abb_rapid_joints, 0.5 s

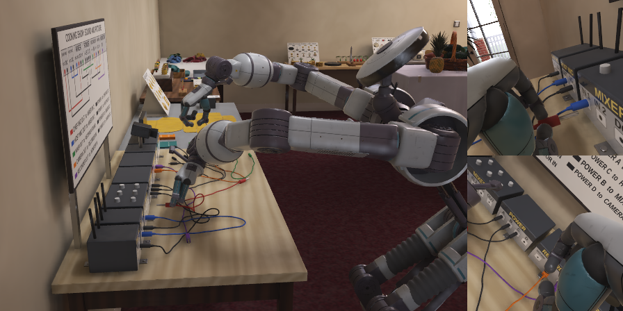R joints 151 68 -103 100 -86 62 -169, 779 -385 229, 0 -1 -100, 93 37 0, 4, tips 24 41 133, 26 76 135, 9 55 93. L joints 135 3 -116 76 66 -115 161, 862 13 55, 38 34 -86, 2 -93 -36, 1, tips 26 -41 133, 27 -69 136, 9 -57 78. Torso joints 291. Base. Camera 791 1507 702, -8 -95 -30, -100 9 0
T_ROB_R: MoveAbsJ [150.9,68.2,-103.3,100.1,-86.5,62.4,-168.9], vmax, fine, tool0;
T_ROB_R: g_MoveTo 4.2;
T_ROB_R: Set_thumb [24.2,40.7,133.5];
T_ROB_R: Set_index [26.5,76.0,135.3];
T_ROB_R: Set_middle [8.8,54.5,92.9];
T_ROB_L: MoveAbsJ [134.5,2.6,-116.3,75.6,65.9,-115.4,161.1], vmax, fine, tool0;
T_ROB_L: g_MoveTo 1.1;
T_ROB_L: Set_thumb [25.9,-41.5,132.7];
T_ROB_L: Set_index [27.1,-69.4,136.0];
T_ROB_L: Set_middle [9.0,-56.5,77.7];
Set_torso [290.7];
Set_base [0.0,0.0,0.0];

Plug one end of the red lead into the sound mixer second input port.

T_ROB_R: g_MoveTo 4.3;
T_ROB_R: Set_thumb [24.2,40.4,133.6];
T_ROB_R: Set_index [26.5,76.3,135.2];
T_ROB_R: Set_middle [8.5,53.8,92.3];
T_ROB_L: MoveAbsJ [131.7,-1.7,-117.6,62.8,69.3,-115.1,155.4], vmax, fine, tool0;
T_ROB_L: g_MoveTo 0.0;
T_ROB_L: Set_thumb [28.0,-56.5,125.1];
T_ROB_L: Set_index [30.2,-56.3,128.4];
T_ROB_L: Set_middle [9.0,-56.4,78.1];
Set_base [0.0,-0.1,0.0];
